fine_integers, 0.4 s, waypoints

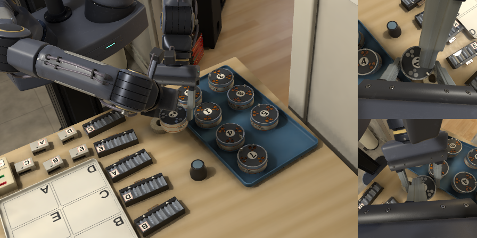R 580 -2 934, -40 54 -74, 83 56 -4, 0. L 584 10 880, 38 -44 -81, -76 -65 0, 69. Camera 1355 -428 1749, -61 36 -71, 59 80 -11
58040,-194,93418,-11592,-21452,-4033,0,58361,1047,88008,25148,-11606,8135,6891

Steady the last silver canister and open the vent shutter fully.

57965,-212,93335,-11572,-21440,-3980,89,58036,793,87950,24972,-11860,8071,6088
